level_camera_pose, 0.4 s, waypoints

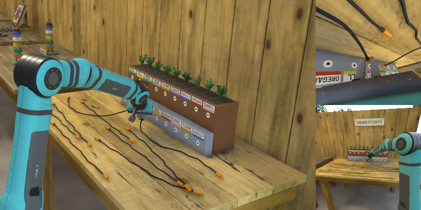R -40 669 1757, 10 75 65, -99 0 15, 12. Base. Camera 1547, 2 32 95, 100 -5 0
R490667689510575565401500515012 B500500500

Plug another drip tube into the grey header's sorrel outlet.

R502666667538575553418500558000
